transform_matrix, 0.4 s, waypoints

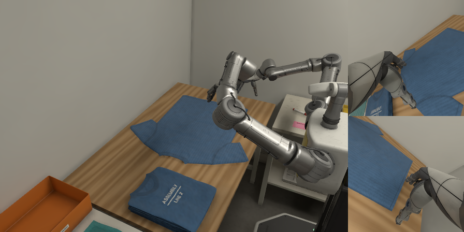R 515 -552 142, 0 0 -100, 100 -1 0, 104, tips 9 -10 133, 25 112 135, 6 112 135, -11 113 131. L 554 -73 319, 0 0 -100, -100 1 0, 104, tips 9 9 133, 25 -112 135, 6 -112 135, -11 -113 131. Base. Camera 206 1239 1073, 36 -76 -54, -90 -43 -1
right matrix: 0.014 1.000 0.004 0.515 1.000 -0.014 0.002 -0.552 0.002 0.004 -1.000 0.142; gripper: 0.104; thumb: 0.009 -0.010 0.133; index: 0.025 0.112 0.135; middle: 0.006 0.112 0.135; ring: -0.011 0.113 0.131
left matrix: -0.006 -1.000 -0.002 0.554 -1.000 0.006 0.002 -0.073 -0.002 0.002 -1.000 0.319; gripper: 0.104; thumb: 0.009 0.009 0.133; index: 0.025 -0.112 0.135; middle: 0.006 -0.112 0.135; ring: -0.011 -0.113 0.131
base: 0.000 0.000 0.000

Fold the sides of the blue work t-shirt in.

right matrix: 0.014 1.000 0.004 0.515 1.000 -0.014 0.002 -0.552 0.002 0.004 -1.000 0.130; gripper: 0.086; thumb: 0.010 0.002 0.134; index: 0.025 0.103 0.135; middle: 0.006 0.101 0.135; ring: -0.011 0.102 0.131
left matrix: 0.000 -1.000 -0.001 0.519 -1.000 0.000 0.001 -0.068 -0.001 0.001 -1.000 0.279; gripper: 0.086; thumb: 0.010 -0.002 0.134; index: 0.025 -0.103 0.135; middle: 0.006 -0.101 0.135; ring: -0.011 -0.102 0.131
base: 0.000 -0.001 -0.001
